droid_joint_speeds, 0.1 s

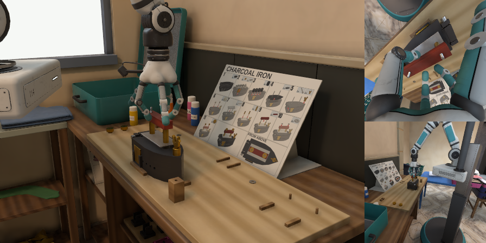R joints -24 20 128 0 33 0, 426 165 176, -2 -1 -100, 91 41 -2, 44, tips 0 -30 147, 112 -36 130, 18 24 146, -18 25 147, -110 -36 132. Torso joints 768. Base. Camera 398 -746 428, 10 95 -29, 99 -10 -1

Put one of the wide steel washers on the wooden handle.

[0.00, -0.19, -0.01, 0.00, 0.20, 0.00, 0.72, 0.000, 0.000, 0.000, 0.000, 0.000, 0.000, 0.000, 0.000, 0.000, 0.000, 0.000, 0.000, 0.000, 0.000, 0.000, 0.000, 0.000, 0.000, 0.00]
